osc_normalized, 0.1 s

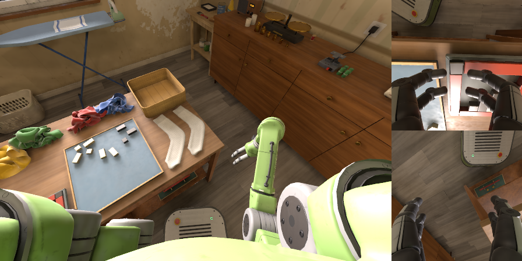R 359 -285 71, 0 0 -100, 0 100 0, 126, tips 18 -74 147, 18 74 147, -18 74 147, -18 -74 147. L 141 535 43, 13 7 -99, -49 87 0, 34, tips 18 25 131, 18 -25 131, -18 -24 131, -18 24 131. Base. Camera 101 -4 742, 55 -4 -84, -8 -100 0

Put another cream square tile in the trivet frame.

[0.000, 0.000, 0.000, 0.000, 0.000, 0.000, -1.00, 0.000, 0.000, 0.000, 0.000, 0.000, 0.000, 0.000, 0.000, 0.000, 0.000, 0.000, 0.000, 0.057, 0.001, 0.005, 0.000, -0.001, -0.028, 0.46, 0.000, 0.000, 0.000, 0.000, 0.000, 0.000, 0.000, 0.000, 0.000, 0.000, 0.000, 0.000, 0.000, 0.000, 0.000]
